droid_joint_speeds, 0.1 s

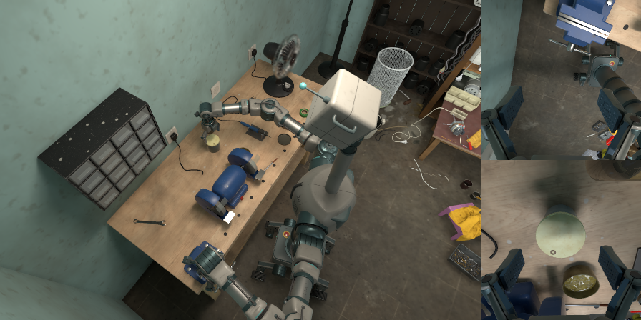R joints 97 31 -96 54 -84 90 -135, 643 -294 124, 0 0 -100, -39 -92 1, 96. L joints 7 117 17 111 123 -99 27, 337 421 322, 0 0 -100, 0 -100 0, 96. Torso joints 367. Base. Camera 148 574 1472, 19 -48 -86, -95 -29 -4

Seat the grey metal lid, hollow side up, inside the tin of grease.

[0.01, 0.00, 0.00, 0.00, 0.00, 0.02, -0.01, 0.00, 0.00, 0.00, 0.00, 0.00, 0.00, 0.00, 0.00, 0.00, 0.000, 0.000, 0.000, 0.00]
